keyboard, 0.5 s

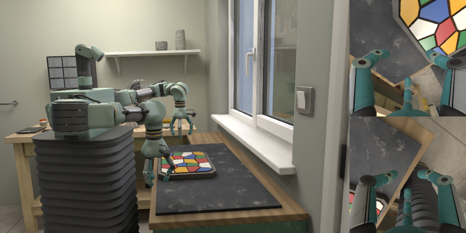R -78 360 850, 0 100 0, -100 0 -1, 50, tips 0 -33 146, 29 16 146, -29 16 146. L 24 319 1364, 0 100 0, -12 0 -99, 88, tips 0 52 147, 44 -26 147, -45 -26 147. Base. Camera 456, -1 16 99, 100 4 0

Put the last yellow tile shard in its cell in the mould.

esc
